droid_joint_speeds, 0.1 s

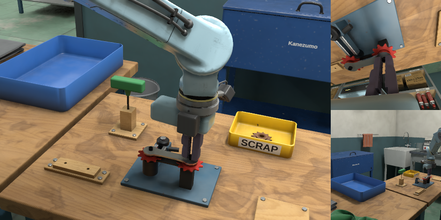R joints 13 41 -35 89 8 69 114, 522 -318 888, 0 0 -100, -13 -99 0, 6. Torso joints 424. Camera -14 -439 1272, 83 27 -48, 33 -94 4

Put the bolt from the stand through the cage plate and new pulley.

[-0.18, 0.09, -0.31, -0.01, 0.16, 0.13, 0.83, 1.00, 0.000]
